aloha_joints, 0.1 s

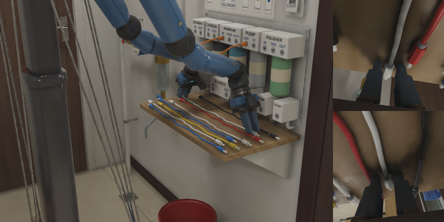R joints -13 26 44 -30 -79 112, 542 -219 19, 0 -50 -87, 100 -1 0, 22. L joints -8 25 46 -30 -77 106, 547 263 19, 0 50 -87, -100 1 0, 22. Torso joints 805. Base. Camera -399 -1253 590, 46 82 -34, 87 -50 -2
[-0.136, 0.428, 0.800, -0.531, -1.336, 1.849, 0.23, -0.230, 0.449, 0.763, -0.519, -1.375, 1.959, 0.23, 0.805, 0.000, 0.000, 0.000]

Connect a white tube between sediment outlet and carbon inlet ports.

[-0.135, 0.433, 0.790, -0.532, -1.332, 1.851, 0.00, -0.230, 0.451, 0.761, -0.519, -1.376, 1.959, 0.00, 0.805, 0.000, 0.000, 0.000]
